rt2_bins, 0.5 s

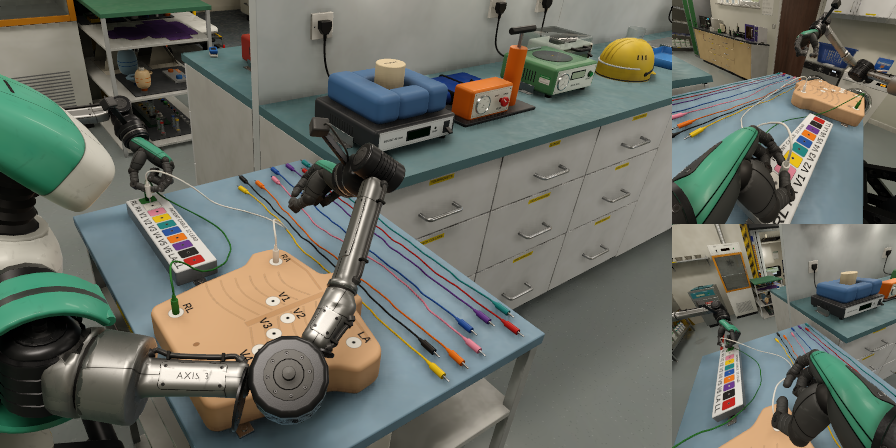R 535 -68 1029, -53 44 -73, 64 77 0, 5, tips 18 33 107, 18 62 108, 7 43 74, -10 40 66, -21 39 59. L 390 294 911, -46 -56 -69, -77 64 -1, 2, tips 17 -35 106, 18 -58 108, 7 -45 62, -10 -43 56, -22 -42 51. Base. Camera 95 -792 1523, 51 68 -53, 82 -57 5

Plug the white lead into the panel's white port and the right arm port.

0 128 128 128 128 128 128 241 128 128 128 128 128 128 128 128 128 128 128 128 128 128 128 129 129 126 126 128 127 255 128 124 126 129 132 126 128 128 128 128 128 128 128 128 128 128 128 128
